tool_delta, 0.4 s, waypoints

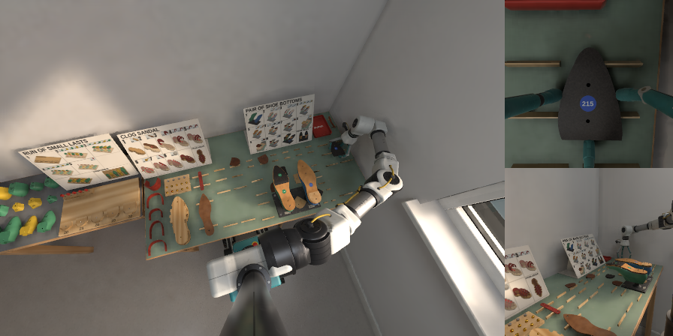R 537 1064 597, -2 100 6, 96 3 -27, 76, tips 0 -44 199, 38 22 199, -38 22 199. Base. Camera 1879, -1 91 40, 100 1 0

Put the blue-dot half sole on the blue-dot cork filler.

R501500495500500500485t500502500i497498499m503498499 B500500500
